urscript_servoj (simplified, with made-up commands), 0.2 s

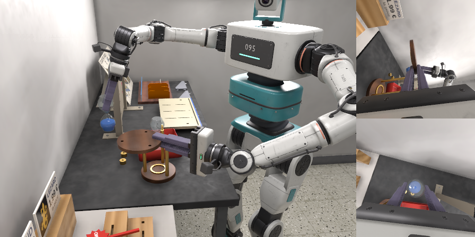R joints 96 36 -89 80 -104 87 65, 620 -249 232, 32 -13 -94, -37 -93 0, 58. L joints 80 49 -110 86 -139 -37 128, 595 84 225, 45 -89 0, 0 0 100, 10. Torso joints 390. Base. Camera 977 748 645, -51 -75 -42, -83 56 0
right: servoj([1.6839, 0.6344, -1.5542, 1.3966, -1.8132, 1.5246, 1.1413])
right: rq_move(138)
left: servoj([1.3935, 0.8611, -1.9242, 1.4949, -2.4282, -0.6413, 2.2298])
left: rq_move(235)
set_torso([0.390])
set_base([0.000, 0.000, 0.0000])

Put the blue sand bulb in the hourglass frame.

right: servoj([1.7093, 0.6369, -1.5270, 1.4700, -1.7767, 1.5361, 1.0525])
right: rq_move(148)
left: servoj([1.3919, 0.8617, -1.9225, 1.4956, -2.4272, -0.6421, 2.2268])
left: rq_move(252)
set_base([0.000, 0.000, -0.0003])
